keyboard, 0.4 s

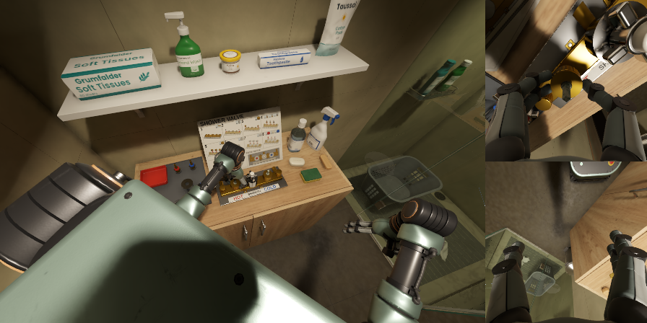R 434 648 137, 0 100 0, -85 0 53, 126, tips 0 -75 146, 12 74 147, -12 74 147. L -37 749 413, 0 100 0, 84 0 -54, 44, tips 0 32 145, 12 -29 146, -12 -28 146. Base. Head 32 54. Camera 1661, 0 81 59, 100 0 0

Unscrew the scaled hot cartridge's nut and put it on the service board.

L> e49 x1
